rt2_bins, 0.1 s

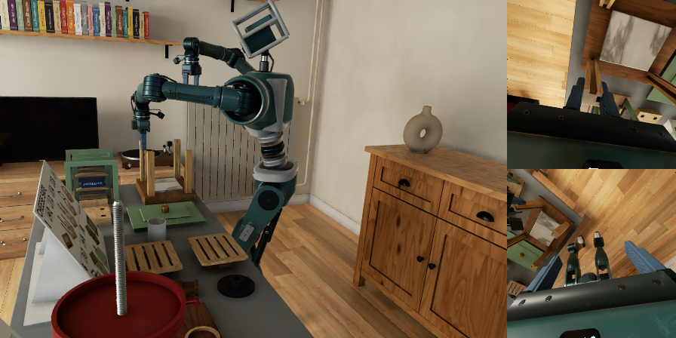R 397 -126 421, 0 0 -100, 0 -100 0, 110. L 521 104 191, 0 0 -100, -60 80 0, 26. Base. Camera -329 1637 593, 22 -94 -27, -97 -24 6

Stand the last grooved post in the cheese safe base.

0 128 128 128 128 128 128 0 128 128 128 128 128 128 172 128 128 128
